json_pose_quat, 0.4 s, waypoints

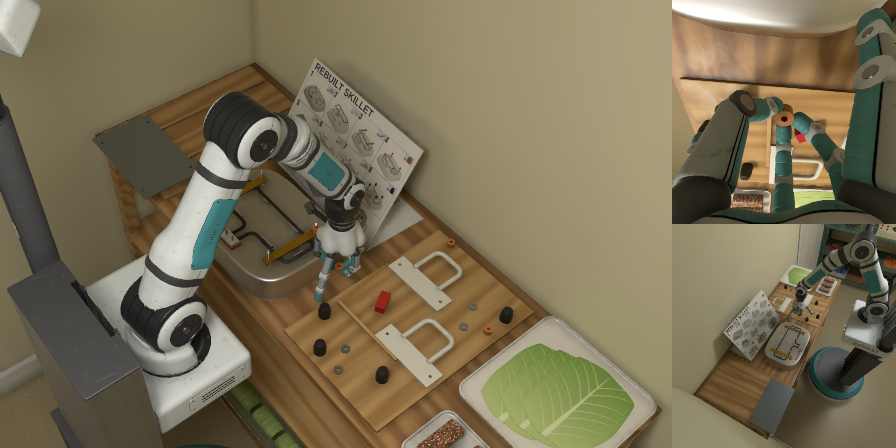R 513 48 104, 0 -1 -100, 65 -76 1, 15, tips 0 -15 146, 95 -30 143, 10 13 147, -9 12 146, -95 -31 143. Base. Camera -269 -794 1556, 44 49 -75, 77 -64 4
{"arm": {"position": [0.513, 0.048, 0.104], "rotation": [0.003, 0.938, 0.348, 0.000], "gripper": 0.015, "thumb": [0.000, -0.015, 0.146], "index": [0.095, -0.030, 0.143], "middle": [0.010, 0.013, 0.147], "ring": [-0.009, 0.012, 0.146], "little": [-0.095, -0.031, 0.143]}, "base": [0.000, 0.000, 0.000]}

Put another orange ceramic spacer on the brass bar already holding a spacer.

{"arm": {"position": [0.460, 0.123, 0.142], "rotation": [0.000, 0.898, 0.439, -0.001], "gripper": 0.000, "thumb": [0.000, -0.008, 0.143], "index": [0.092, -0.030, 0.144], "middle": [0.006, 0.006, 0.143], "ring": [-0.004, 0.007, 0.143], "little": [-0.094, -0.030, 0.143]}}
